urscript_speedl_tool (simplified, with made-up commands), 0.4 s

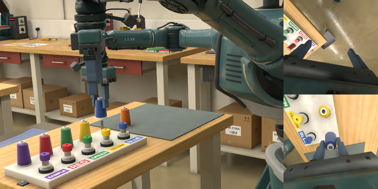R -151 357 1477, 0 100 0, -79 0 61, 34. L -111 199 1013, 0 100 0, 0 0 -100, 110. Base. Camera 479, -1 22 98, 100 5 0

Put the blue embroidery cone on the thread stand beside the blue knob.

right: speedl(in_tool([-0.002, -0.002, 0.022, 0.00, 0.00, 0.00]), a=5)
right: rq_move(193)
left: speedl(in_tool([0.000, 0.000, 0.000, 0.00, 0.00, 0.00]), a=5)
left: rq_move(0)
set_base([0.000, 0.000, 0.000])
